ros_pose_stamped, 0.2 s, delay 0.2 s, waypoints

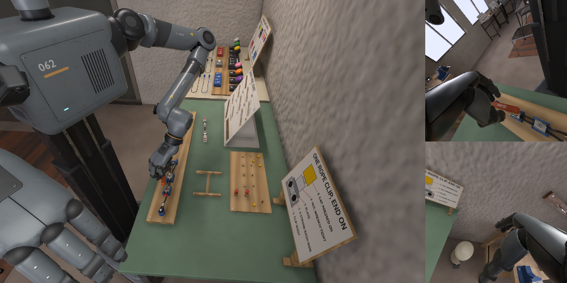R 477 -282 532, 0 0 -100, 100 0 0, 96, tips 17 -13 122, 29 106 123, 6 107 125, -18 107 121. L 270 68 160, 0 1 -100, 23 97 1, 29, tips 16 -24 124, 26 -69 125, 6 -70 125, -13 -40 66. Base. Camera 671 -299 794, -34 65 -68, 88 47 2
right_pose: {position: {x: 0.4770, y: -0.2821, z: 0.5320}, orientation: {x: -0.707, y: -0.707, z: 0.000, w: 0.001}}
right_gripper: {position: 0.0960}
right_thumb: {thumb_x: 0.0168, thumb_y: -0.0127, thumb_z: 0.1219}
right_index: {index_x: 0.0291, index_y: 0.1060, index_z: 0.1235}
right_middle: {middle_x: 0.0056, middle_y: 0.1070, middle_z: 0.1246}
right_ring: {ring_x: -0.0180, ring_y: 0.1068, ring_z: 0.1211}
left_pose: {position: {x: 0.2697, y: 0.0682, z: 0.1600}, orientation: {x: 0.113, y: 0.994, z: 0.007, w: 0.001}}
left_gripper: {position: 0.0294}
left_thumb: {thumb_x: 0.0164, thumb_y: -0.0236, thumb_z: 0.1238}
left_index: {index_x: 0.0256, index_y: -0.0694, index_z: 0.1246}
left_middle: {middle_x: 0.0056, middle_y: -0.0696, middle_z: 0.1247}
left_ring: {ring_x: -0.0131, ring_y: -0.0403, ring_z: 0.0658}
base: {forward: 0.0000, left: 0.0000, turn_left: 0.000}

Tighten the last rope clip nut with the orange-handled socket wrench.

right_pose: {position: {x: 0.4777, y: -0.2827, z: 0.5317}, orientation: {x: -0.707, y: -0.707, z: 0.000, w: 0.000}}
left_pose: {position: {x: 0.2689, y: 0.0655, z: 0.1600}, orientation: {x: -0.263, y: 0.965, z: 0.002, w: 0.001}}
left_gripper: {position: 0.0301}
left_thumb: {thumb_x: 0.0165, thumb_y: -0.0239, thumb_z: 0.1235}
left_index: {index_x: 0.0253, index_y: -0.0694, index_z: 0.1246}
left_middle: {middle_x: 0.0056, middle_y: -0.0692, middle_z: 0.1244}
left_ring: {ring_x: -0.0133, ring_y: -0.0401, ring_z: 0.0658}
base: {forward: 0.0000, left: 0.0005, turn_left: -0.001}
